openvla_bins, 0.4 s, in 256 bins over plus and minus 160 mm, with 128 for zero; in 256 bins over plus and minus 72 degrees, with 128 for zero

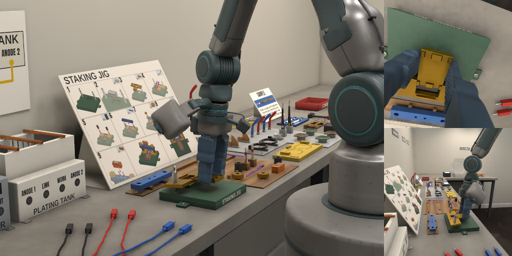R 31 112 1435, -10 97 21, -51 13 -85, 41. Base. Camera 454, -1 -98 -21

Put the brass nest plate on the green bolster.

129 139 130 128 128 128 159 128 128 128
